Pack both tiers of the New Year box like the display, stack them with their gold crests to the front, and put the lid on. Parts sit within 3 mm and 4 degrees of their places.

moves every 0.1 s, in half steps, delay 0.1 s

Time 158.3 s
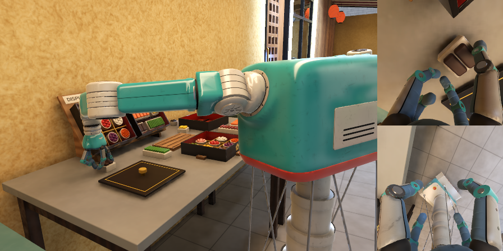C514 R612577556500600499554499416079t500453623i547500623m500546623r454500623e683514558 L410596486500600500547500588082t500576622i508500623m500481591r492500623e445527425

L490496478
L491498482t500499500
L496498489
hold
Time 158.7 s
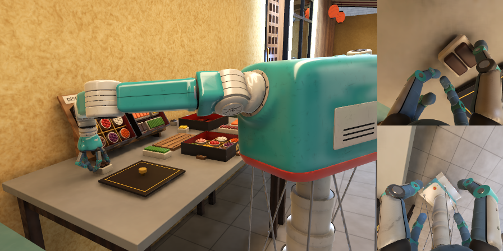C514 R612577556500600499554499416079t500453623i547500623m500546623r454500623e683514558 L408596482500600500547500588082t500577621i508500623m500481591r492500623e445526422

hold
L502486502
L503472505
L504460503
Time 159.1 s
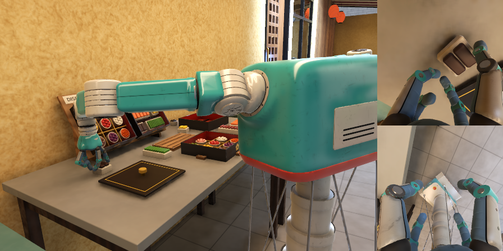C514 R612577556500600499554499416079t500453623i547500623m500546623r454500623e683514558 L408594483500600500547500588082t500576621i508500623m500481591r492500623e445526421

L502454500500498500500
Re500502500 L504450501500490500500e500474498
L507452504500480500500
L511460504500464500500
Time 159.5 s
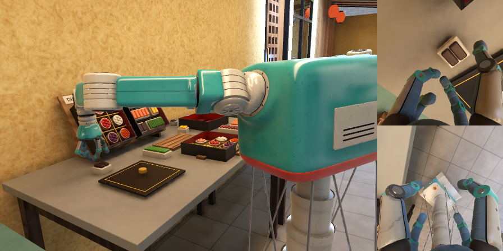C514 R612577556500600500554500416079t500453623i547500623m500546623r454500623e683514558 L409585483500600500542500591082t500576621i508500623m500481591r492500623e445522421

L513470505500452500500
L517476508500448500500
L519480508500446500500
L518480510500440500500
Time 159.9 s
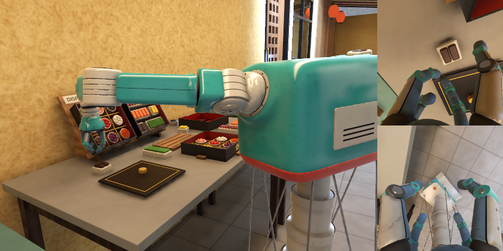C514 R612577556500600499554499416079t500453623i547500623m500546623r454500623e683514558 L412579485500600500507500600082t500576621i508500623m500481591r492500623e445519420

L518482510500436500500
L520486510500434500500
L521488508500434500500
L519492508500440500500
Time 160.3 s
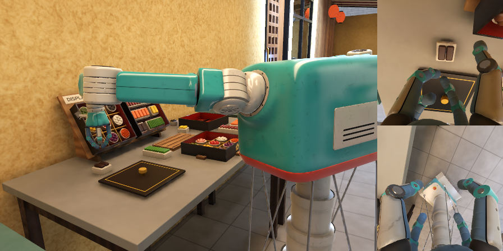C514 R612577556500600499554499416079t500453623i547500623m500546623r454500623e683514558 L416576487500600499459500591082t500576621i508500623m500481591r492500623e445517421

L517496508500446500500
L519506508500444500500
L519518508500444500500
L515542505500452500500
